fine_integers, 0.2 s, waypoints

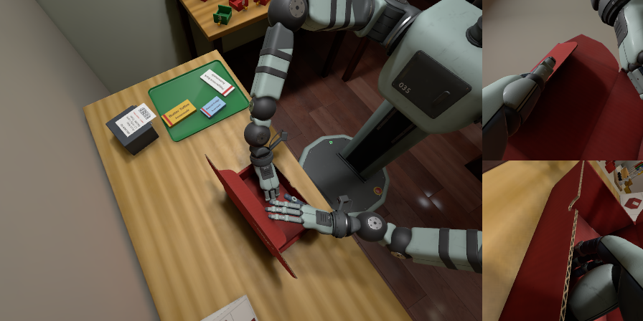R 543 -70 14, 1 1 -100, 29 96 1, 61, tips 13 3 104, 18 77 106, 3 76 105, -11 79 102. L 591 43 112, 65 -40 -65, -39 56 -73, 21, tips 47 -87 62, 22 -118 84, 3 -124 91, -15 -121 83. Base. Camera 731 77 759, -20 -33 -92, -82 57 -3
54327,-7028,1433,4614,31021,116,6078,1337,299,10420,1782,7659,10557,327,7614,10481,-1104,7899,10218,59132,4301,11213,-9029,23011,-9077,2112,4687,-8722,6242,2204,-11816,8448,309,-12374,9086,-1491,-12061,8319,0,0,0

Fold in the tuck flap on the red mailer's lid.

54113,-7335,191,4618,31137,27,6369,1242,151,10422,1781,7772,10550,319,7772,10517,-1098,7846,10214,58629,4295,11726,-9111,23093,-9026,2175,4751,-8736,6242,2274,-12036,8107,308,-12474,9036,-1591,-11757,8575,-6,-12,1
